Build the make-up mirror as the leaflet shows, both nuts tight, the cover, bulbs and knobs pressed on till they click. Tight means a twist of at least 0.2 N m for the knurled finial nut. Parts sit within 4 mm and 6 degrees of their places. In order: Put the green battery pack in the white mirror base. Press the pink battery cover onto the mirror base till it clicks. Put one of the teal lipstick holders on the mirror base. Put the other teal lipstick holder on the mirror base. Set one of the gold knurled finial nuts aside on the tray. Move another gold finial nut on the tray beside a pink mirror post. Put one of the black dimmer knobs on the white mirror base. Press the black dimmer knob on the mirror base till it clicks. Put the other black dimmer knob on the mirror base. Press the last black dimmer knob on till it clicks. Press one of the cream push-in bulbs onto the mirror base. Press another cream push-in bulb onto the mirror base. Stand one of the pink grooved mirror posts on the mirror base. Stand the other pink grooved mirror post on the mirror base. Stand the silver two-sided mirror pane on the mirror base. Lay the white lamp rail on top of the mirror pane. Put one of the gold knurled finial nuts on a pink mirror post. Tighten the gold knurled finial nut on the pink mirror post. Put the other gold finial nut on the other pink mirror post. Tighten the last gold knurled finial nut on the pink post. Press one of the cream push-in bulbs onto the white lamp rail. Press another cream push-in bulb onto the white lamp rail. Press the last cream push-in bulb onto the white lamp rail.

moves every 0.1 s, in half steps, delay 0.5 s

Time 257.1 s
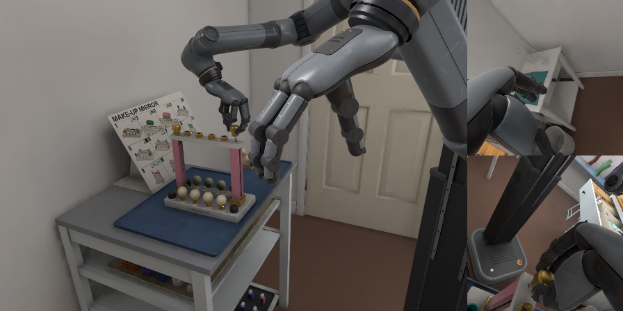C522 R498573479502600498582498443016t517530623i525562624m506563625r486543556e553512528 L519536339501600500596499527096t517513622i529394623m506393625r482393621e598554358

hold
R499504498503500501500
R499508498506500503500t502519493i499491497m500489495
R501506497506500503500t501507498i500497499m500496498
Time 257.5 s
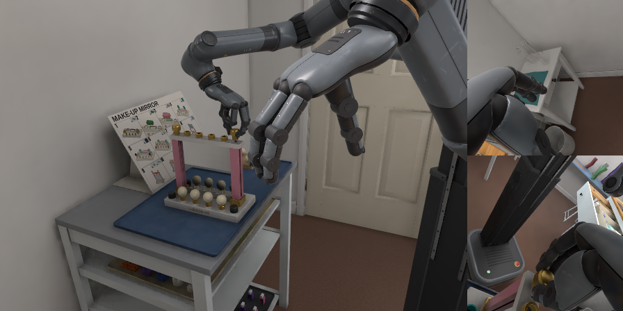C522 R499576479503600496582495443016t517530623i525562624m506563625r486543556e553513528 L519536340501600500596499527096t517513622i529394623m506393625r482393621e598554358

R501504497504508502500t500499500i500501500m500499500
R502502499503544501500t500501500i500499500m500499500
R503502501501584502500t500501500i500499500m500499500
R504502502500602500500t501505500m500498499r500497510
R502502503500604500500t501510498i500498499m500495498r500497508
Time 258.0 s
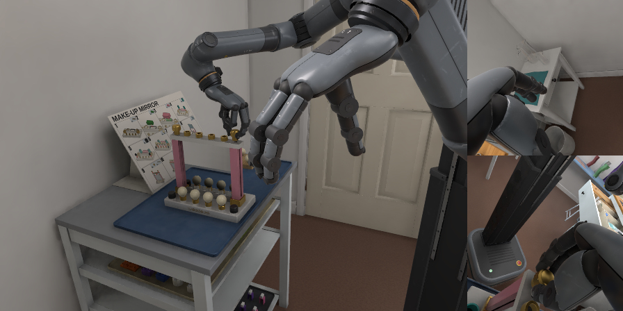C522 R498577479502600498582498443016t517530623i525562624m506563625r486543556e552513528 L519536340501600500596499527096t517513622i529394623m506393625r482393621e598554358

R501502502498604501500t502515496i500495498m500493497r500499503
R502502499498606501500t502512497r500500497
R502502499501606502500m500494498
R503502501501604502500r500500497
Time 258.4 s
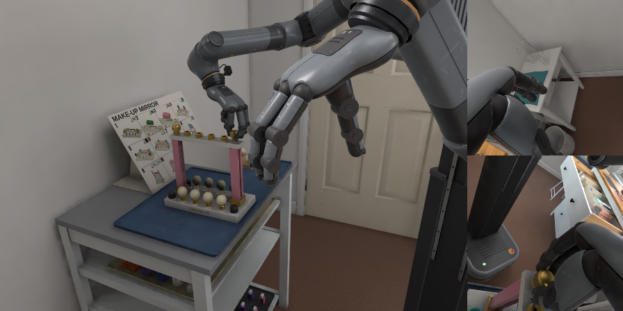C522 R499577478500600501559500420019t516528623i525563624m506564625r486543556e559512531 L519536339501600500596499527096t517513622i529394623m506393625r482393621e598554358

R502502499498602501500m500493498e588538476
R501500497498600501500r500501497
R499500498501602502500e578602419
R499502498501604502500
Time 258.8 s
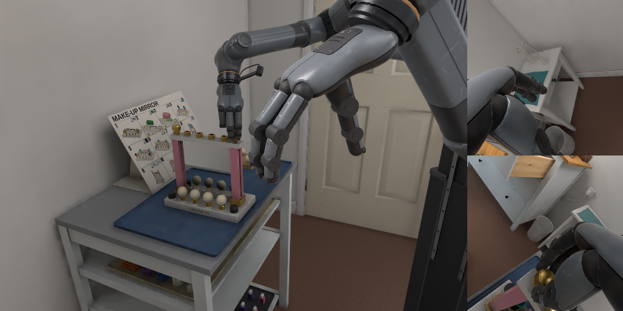C522 R499577479501600501484501401017t516530623i525563624m506564624r487541562e579510536 L519536340501600500596499527096t517513622i529394623m506393625r482393621e598554358

R501502497501606502500t501510498i500496500m500495498r500501499
R501500497501606502500t501509498
R498502497503604501500i500497499r500501499
R498502497502604499500t501506498i500498499m500496498e462568392
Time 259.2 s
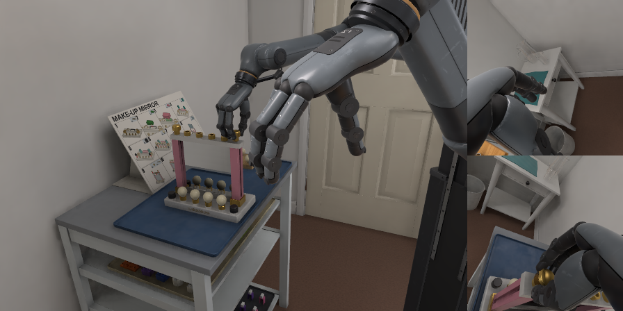C522 R499577478502600500419502441017t517530623i525563624m506564625r487541559e597518531 L519536340501600500596499527096t517513622i529394623m506393625r482393621e598554358

R499502498502606499500t501505499i500499499m500497499
R499500498502600499500t501503499i500499500m500498499r500500501e430540425
R500500496502564499500t500501500m500499500
R499500498502524499500t500500501i500499500m500499500r500499500
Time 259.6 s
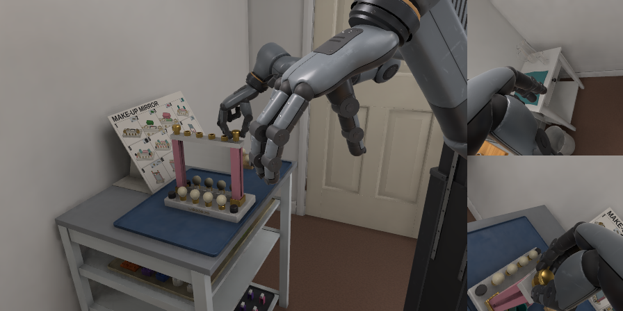C522 R499577478501600500401501516017t516530623i525563625m506564625r487542557e606540507 L519536339501600500596499527096t517513622i529394623m506393625r482393621e598554358

Rt500499500i500501500m500501500r500500499
Rt500499500i500502500m500502500
R503500501500500500500t500498500i500503500m500503500
Rt500495500i501506500m500505500r500500501
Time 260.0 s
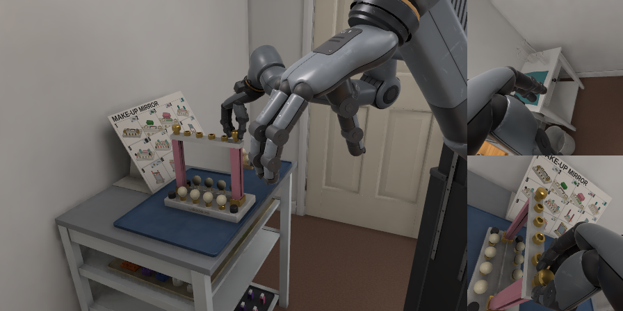C522 R498577478500600500441500581018t516529623i525564624m506564625r486543556e595552486 L519536339501600500596499527096t517513622i529394623m506393625r482393621e598554358

Ri501506500r500499505
Rt501497500i500504500r500500506
Rr500499505
Rr500499505
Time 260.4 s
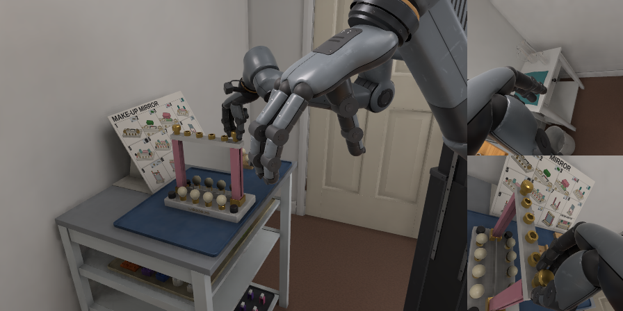C522 R498577478501600500450500587021t516528624i525565625m506566625r486542556e593553484 L519536340501600500596499527096t517513622i529394623m506393625r482393621e598554358

Rr500499504
Rr500499503
Ri500502501
hold
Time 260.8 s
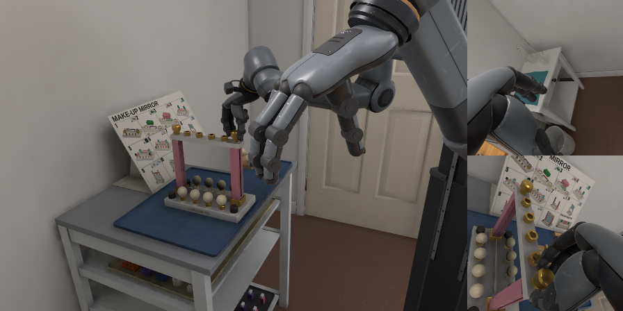C522 R498577478501600500450500587030t516523624i526569624m506571625r487542560e593553484 L519536339501600500596499527096t517513622i529394623m506393625r482393621e598554358

R500500500500494500500r500500501
R498500501500456500500i500503500e526482552
R498502501500412500500
R502502503499390498500
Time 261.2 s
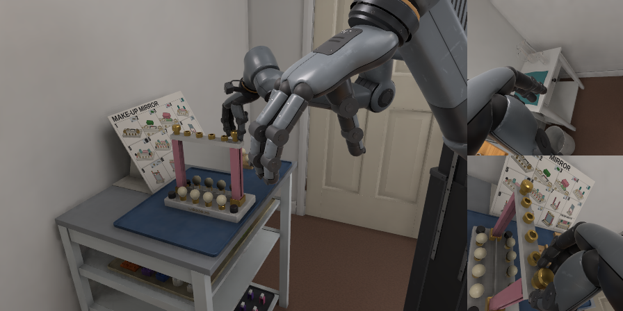C522 R498577478501600500450500587031t517523624i526570624m506571625r487540566e593553484 L519536339501600500596499527096t517513622i529394623m506393625r482393621e598554358

R503500505497386499500e545422620
R503498501498386501500
R501498497498386501500i500499500
R499500498498392501500i500498500m500501500
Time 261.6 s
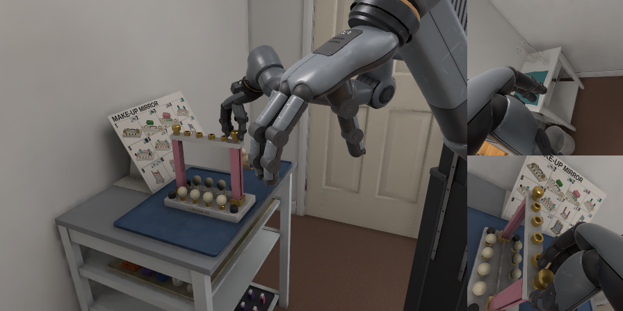C522 R498577477501600501431500573031t517523624i526570625m506571625r487540567e595551489 L519536339501600500596499527096t517513622i529394623m506393625r482393621e598554358

R498500501497400499500
R499500503497404499500
R499498503497410499500e414392555
R498498501497412499500e418436525
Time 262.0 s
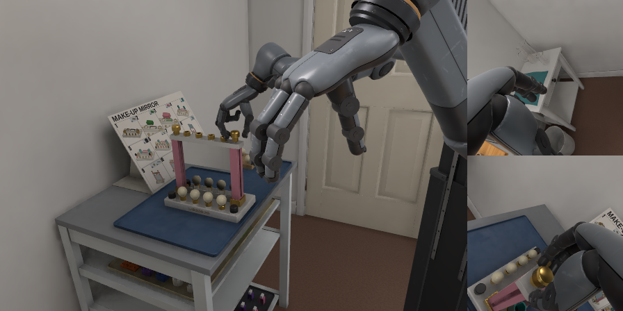C522 R499577478501600501400501495032t517523624i526572625m506570625r487540567e604536514 L519536340501600500596499527096t517513622i529394623m506393625r482393621e598554358

R497498499500404500500
R497496499500396500500
R498496501497390499500
R498498501496386498500t500503500i500498500m500498500
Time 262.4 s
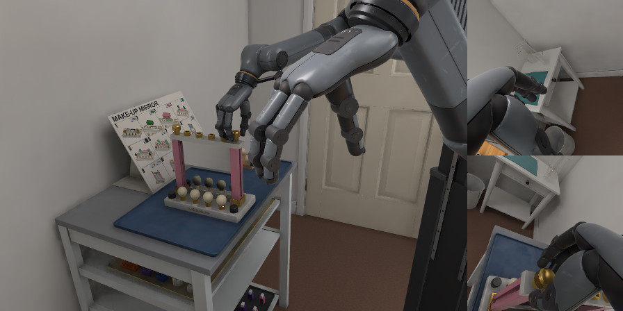C522 R499578479501600501431502428031t517523624i526570625m506571625r487540567e592509536 L519536340501600500596499527096t517513622i529394623m506393625r482393621e598554358

R497498499499384498500t500506500i500495500m500495500
R497500499502388499500i499495500m500495500
R499498498502424499500t500505500i500495500m500495500
R501498497501470497500t500508498i500496499m500496499r500500499
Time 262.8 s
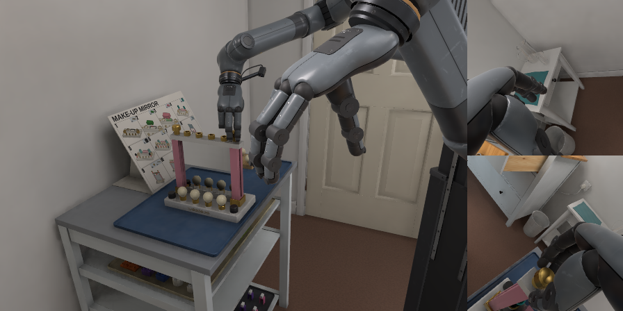C522 R499578479500600502499502400031t517523624i526570625m506571625r487540567e574501538 L519536339501600500596499527096t517513622i529394623m506393625r482393621e598554358

Rt501517495i499491498m500492497r500500497
R503500501500502500500t501514495i499493497m500494497
R501500502500538500500t501513497i499493498m500494498r500500497
R500498500500582500500t501511497r500500497
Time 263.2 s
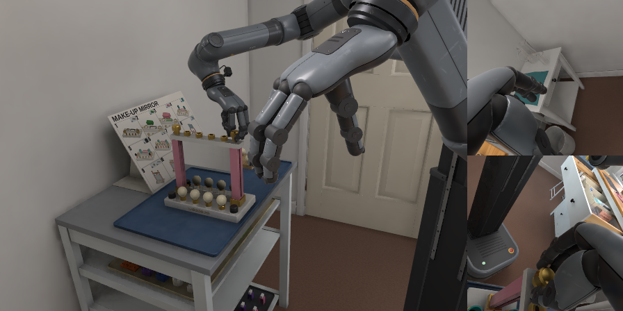C522 R498577479500600500575500434021t517528624i525566625m506566625r487540567e553508530 L519536339501600500596499528096t517513622i529394623m506393625r482393621e598554358

R503498501500606500500t502513496m500493497r500500497
R504500500501612502500t502514496i499493498r500500497
R503500501501608502500t502513496r500500497
R501500502498604501500t502512497m500494498
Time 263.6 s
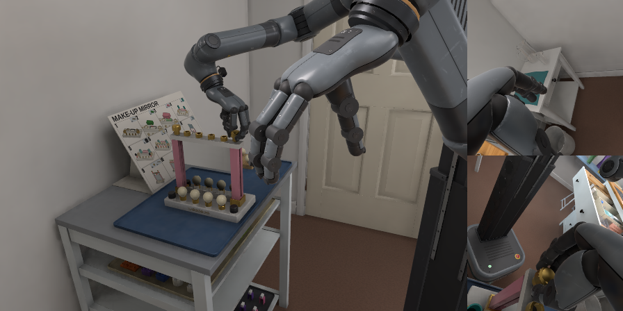C522 R498578479501600500574500432017t517531623i525564624m506565624r487540564e553509530 L519536340501600500596499527096t517513622i529394623m506393625r482393621e598554358

R500500500498598501500i500494499r500501497e570474512
R499500498501588502500t502511497e568498504
R501500497501584502500e575544489
R501498497499584503500t502510497i500495498m500495498r500501499
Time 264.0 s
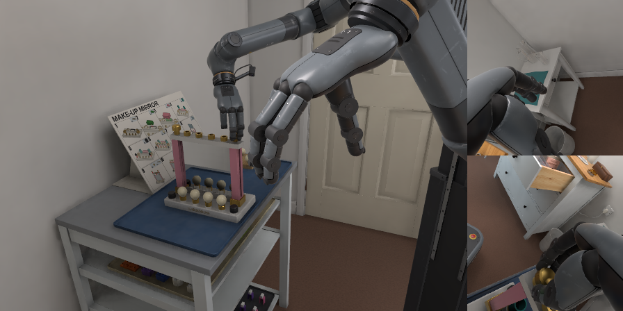C522 R499578479501600501504501400017t516531623i525564624m506565624r487540560e568503537 L519536340501600500596499527096t517513622i529394623m506393625r482393621e598554358

R499500498499588503500t502509498i500496499m500496499
R499500498501594502500t502508498r500501499
R501498497501602502500t502509498
R498500497501610502500
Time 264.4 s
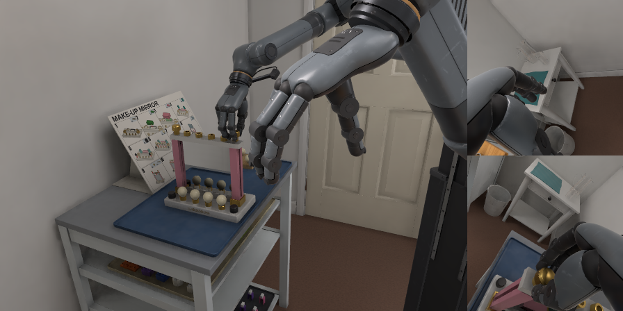C522 R499578479502600501437502422017t517530623i525564625m506565624r487541557e583499539 L519536339501600500596499527096t517513622i529394623m506393625r482393621e598554358

R496500498502612499500t501508498
R498500497502612499500
R498500497502612499500t501507498i500496499
R498498497502592499500t501504499i500498499m500498499e445552407
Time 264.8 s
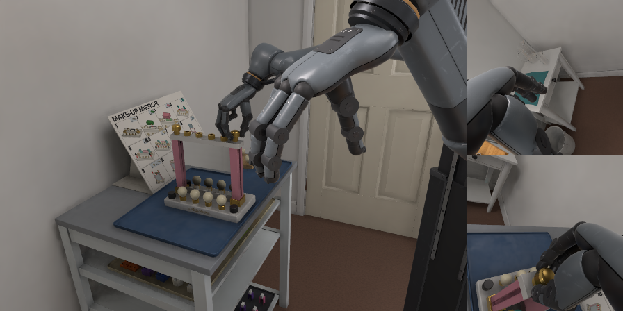C522 R499578479501600500402501480018t517530623i525564625m506565624r486542556e600521528 L519536340501600500596499527096t517513622i529394623m506393625r482393621e598554358

R500498496502546499500t500501500i500500499m500499500
R501498497502512499500t500499500i500501500m500501500
Ri500502500m500502500
Rt501498500i500503501m500502500
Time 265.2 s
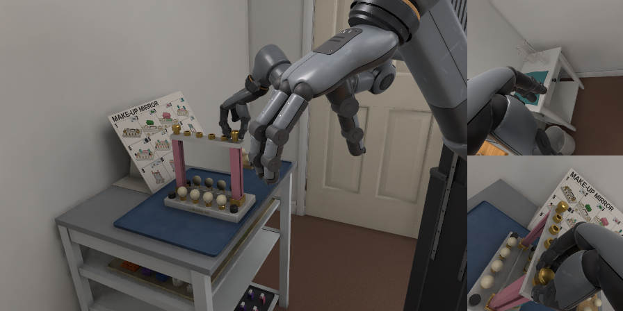C522 R498577478501600499420501560018t517530623i525564625m506565625r486543556e600544503 L519536339501600500596499527096t517513622i529394623m506393625r482393621e598554358

R500500500t501497500i500503500m500503500
Rt500495500i500505500m500504500r500499503
Ri500503500r500498506
Ri500503500r500498508
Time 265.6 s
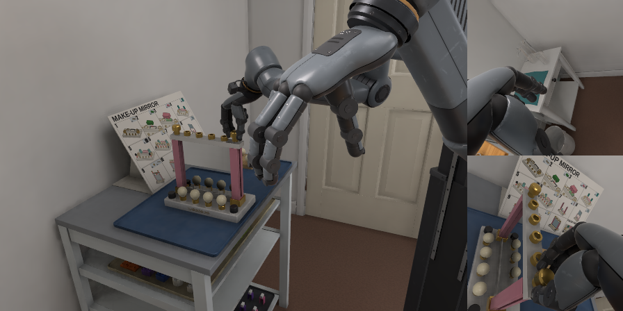C522 R498577478501600500442501582021t516528624i525565624m506566625r486543556e593551491 L519536339501600500596499527096t517513622i529394623m506393625r482393621e598554358

Ri500503500r500499506
Rr500500504
Rr500500503
Ri500503501
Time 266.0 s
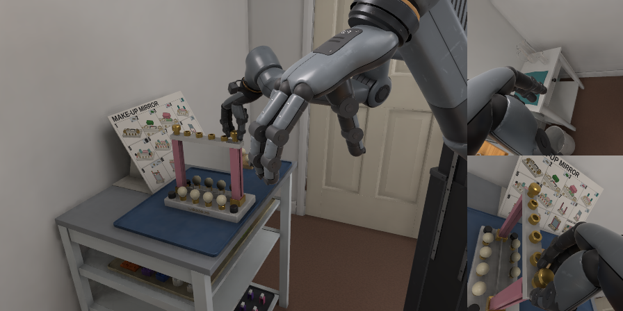C522 R498577478501600500442501582028t517524624i525568624m506570625r487542558e593551491 L519536339501600500596499527096t517513622i529394623m506393625r482393621e598554358

hold
hold
R499500503500454500500i500503501
R499500503500406500500e554446598
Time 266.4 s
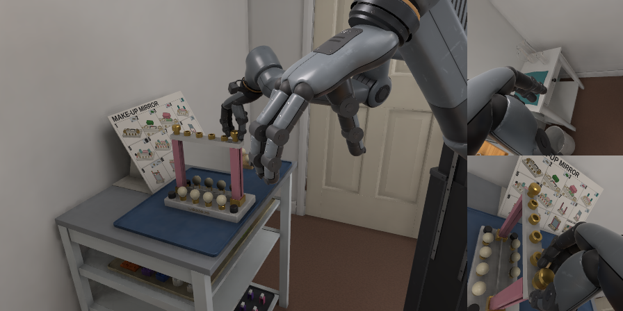C522 R498577478501600500442501582031t517523624i526569624m506571625r487540566e593551491 L519536339501600500596499527096t517513622i529394623m506393625r482393621e598554358

R502500503500390500500i500504501
R504500502498388501500
R503500501498388501500i500501500e514396615
R500498500498390501500i500498499
R499498498498396501500
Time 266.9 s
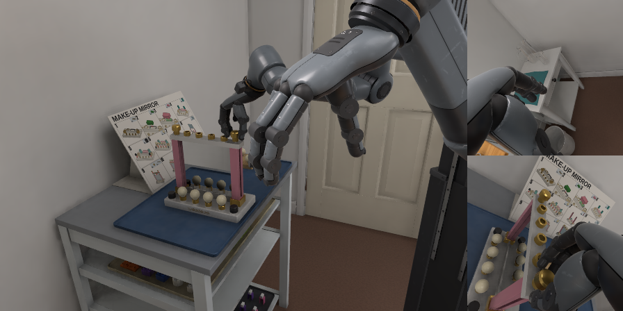C522 R498577478501600500425501566031t517523624i526570625m506571625r487540567e595549495 L519536339501600500596499527096t517513622i529394623m506393625r482393621e598554358

R498500501498406501500
R498500501497412499500e415370564
R498498501499418498500e407388539
R498498501500420500500e419430516
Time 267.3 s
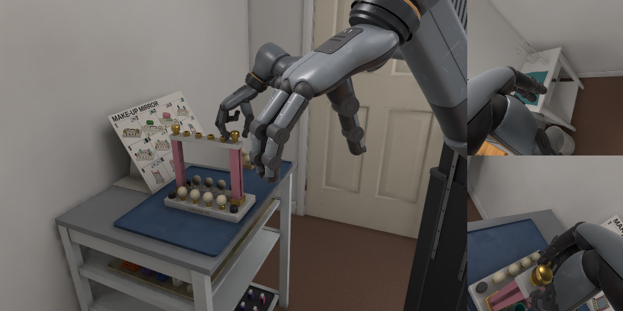C522 R499577478501600501401501487032t517523624i526573625m506570624r487540567e603531520 L519536340501600500596499527096t517513622i529394623m506393625r482393621e598554358

R498498501500414500500
R500496500499404498500
R497496499499396498500
R497498499498392497500
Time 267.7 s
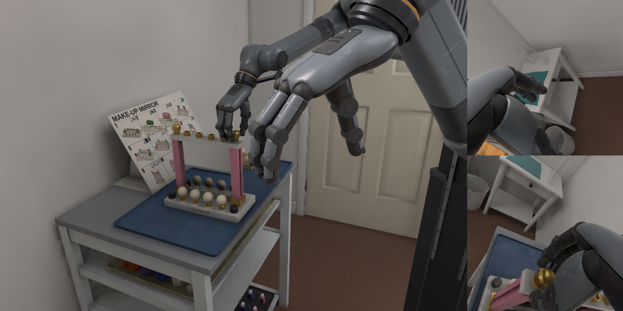C522 R499578479501600501433502425031t517523624i526571625m506571625r487540567e589503538 L519536340501600500596499527096t517513622i529394623m506393625r482393621e598554358

R497498499498390497500t500505500i500495500m500495500
R499500498499388498500
R498500497500412500500t500505500i500495500m500495500
R499500498502458499500t500501500i500499500m500499500
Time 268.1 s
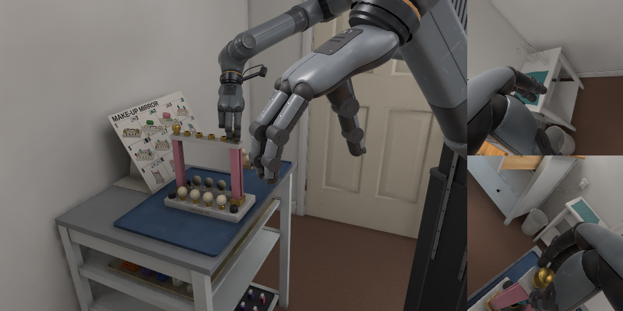C522 R499577479500600502495502400031t517523624i526571625m506571625r487540567e573496539 L519536339501600500596499527096t517513622i529394623m506393625r482393621e598554358

Rt501510498i500495499m500495498r500500499
Rt502520493i499489497m500490496r500500497
R501500502500526500500t502517494i499491497m500492496
R502500499500570500500t502517495i499490497m500492497r500500497
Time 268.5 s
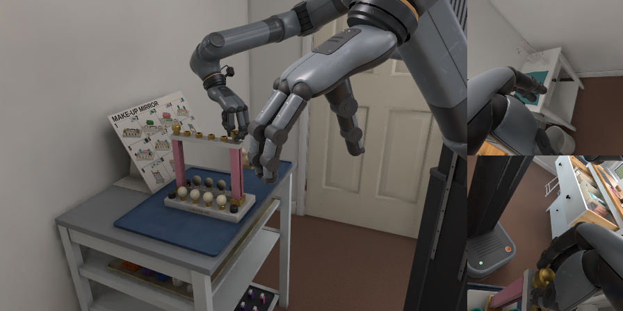C522 R498578479500600500570500428023t517527624i525567625m506567625r487540567e556505532 L519536340501600500596499527096t517513622i529394623m506393625r482393621e598554358

R502498499500600500500t502517495m500491497r500500497
R503498501500610500500t502520494i499489497m500490497r500500497
R503500501499610503500t503522492i499488496r500500497
R503500501499606503500t503521493i499489497r500500497
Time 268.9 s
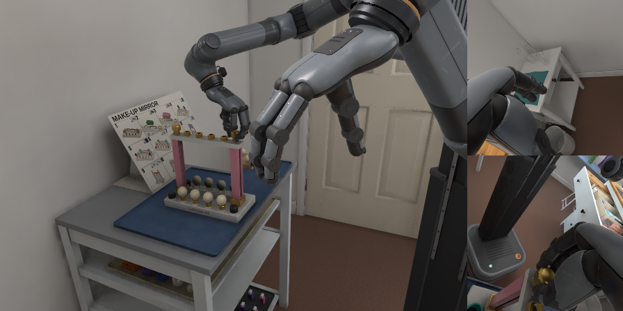C522 R498578479500600500575500434017t517531623i525565625m506564624r487540565e552507530 L519536339501600500596499527096t517513622i529394623m506393625r482393621e598554358

R501500502500598500500t503517495i499491498m500492497
R499500498500584500500t502515495m500493497r500501498
R500500496499574503500t502513496i499493498m500494498r500501498e555510502
R502500496499574503500t502510497i500494498m500495498
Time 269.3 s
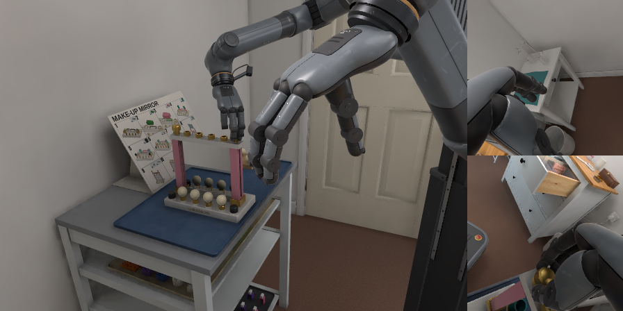C522 R499578479501600501510501400017t516531623i525565624m506563624r487540561e565501537 L519536340501600500596499527096t517513622i529394623m506393625r482393621e598554358

R502500499499582503500t502509498m500496499r500501499
R502500499499588503500t502510498
R499500498501596502500t502512496m500495498r500501499
R498500497503606501500
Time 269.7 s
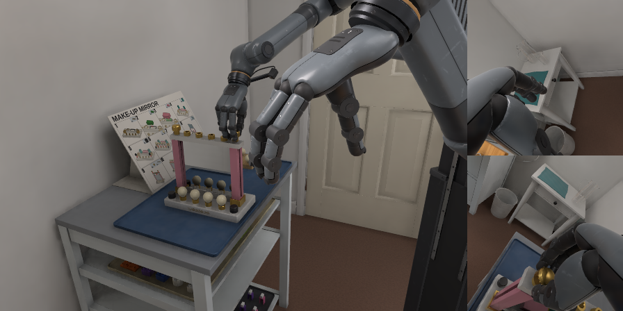C522 R499578479502600501444502418017t517530623i525565625m506563624r487541558e578491541 L519536339501600500596499527096t517513622i529394623m506393625r482393621e598554358

R497500495501612502500t501512497
R497500495501612502500t502514496i499492498m500494498
R498500497500612500500t502518495i499491498m500492497e458592390
R497500499502610499500t502516496i499492498m500493498
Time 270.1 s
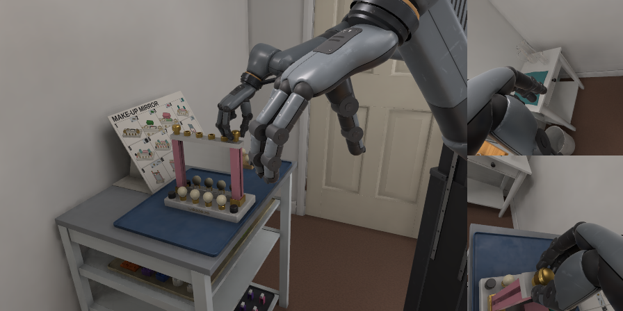C522 R499578479501600500406501467018t517530623i525564624m506564624r487542557e596512534 L519536340501600500596499527096t517513622i529394623m506393625r482393621e598554358

R498498497502578499500t501507498i500496499m500497499
R500498496502534499500t500499500i500501500m500501500
Rt500499500m500501500
Rt500499500i500502500m500502500
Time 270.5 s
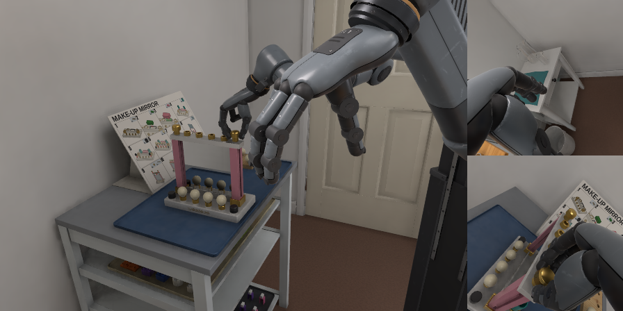C522 R499578478500600500412500548017t517530623i525564624m506563624r486542556e601539510 L519536339501600500596499527096t517513622i529394623m506393625r482393621e598554358

Rt501498500i500503500m500502500
Rt500496500i500504500m500504500
hold
Rt500498500i500503500
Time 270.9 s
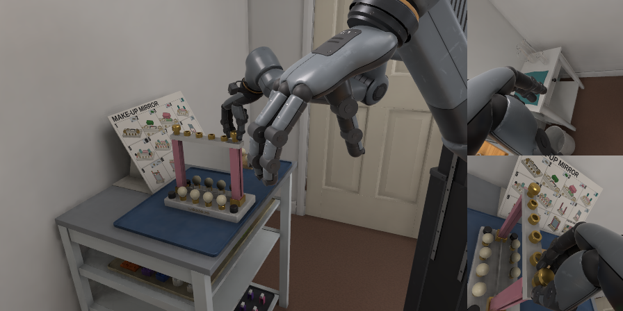C522 R498577478500600500443500582020t516528623i525565625m506565625r486542556e592550494 L519536339501600500596499527096t517513622i529394623m506393625r482393621e598554358

Ri500503500
hold
Ri500503500
R498500501
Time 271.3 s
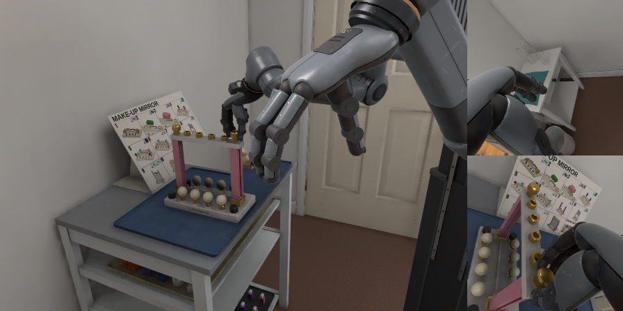C522 R498577478501600500443500582027t516525623i525568624m506568625r486542556e592550494 L519536339501600500596499527096t517513622i529394623m506393625r482393621e598554358

hold
Ri500503501
R500500500500498500500
R500500500500466500500i500503501
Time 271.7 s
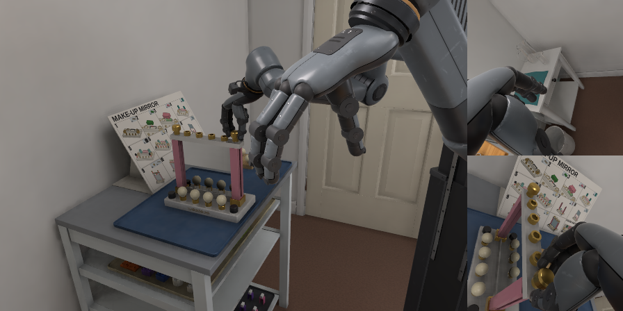C522 R498577478501600500443500582028t516524623i526569624m506569625r486542556e592550494 L519536339501600500596499527096t517513622i529394623m506393625r482393621e598554358

R499500503499420498500e545450585
R500500504499396498500i500503500
R502500503498390501500e541408613
R501500502498388501500
R502498499498386501500i500498500m500501500r500499503
R499498498498394501500
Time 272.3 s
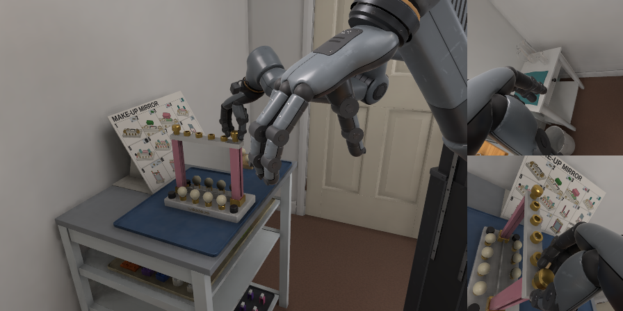C522 R498577477501600501435500576029t516524623i526570624m506569625r486542556e594549497 L519536339501600500596499527096t517513622i529394623m506393625r482393621e598554358

R497498499498404501500m500503500
R498498501497412499500i500499500m500502500r500499502
R499498503497422499500t500499500r500499504
R497498502497430499500r500499505e411400515
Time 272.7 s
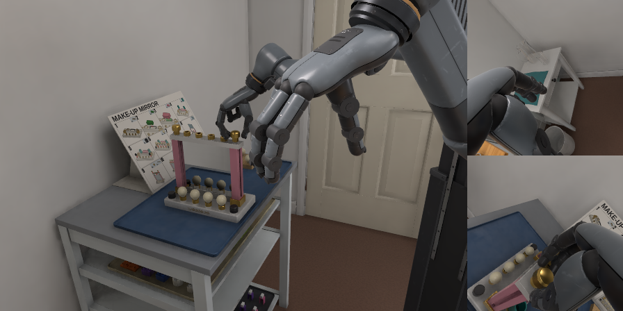C522 R499577479502600501400502493030t517524623i526573625m506568624r486542556e600523526 L519536340501600500596499527096t517513622i529394623m506393625r482393621e598554358

R497498502500432500500r500500505
R497496499500422500500r500500504
R500496500497410499500
R499496498497400499500
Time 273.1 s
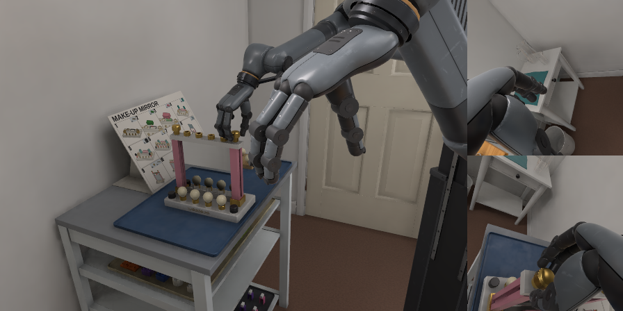C522 R499578479501600501429502429030t517524623i526570625m506571624r487541560e583493540 L519536340501600500596499527096t517513622i529394623m506393625r482393621e598554358

R497498499499392498500
R497500499501388497500t500504500i500496500m500496500
R496502498501388497500
R498500497500416500500t500504500i500495500m500496500
